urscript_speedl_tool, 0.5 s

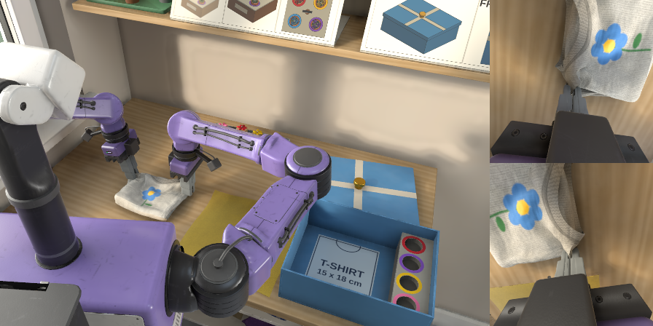R -146 817 869, -4 100 2, 37 0 93, 5. L -309 812 926, 16 98 -6, -37 0 -93, 5. Base. Camera 841, 1 64 77, 100 -1 0

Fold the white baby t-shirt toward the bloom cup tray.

speedl(in_tool([0.002, 0.001, -0.039, 0.00, 0.00, 0.00]), a=5) # right
rq_move(255) # right
speedl(in_tool([0.006, 0.000, -0.034, 0.00, 0.00, 0.00]), a=5) # left
rq_move(244) # left
set_base([0.000, 0.000, 0.000])
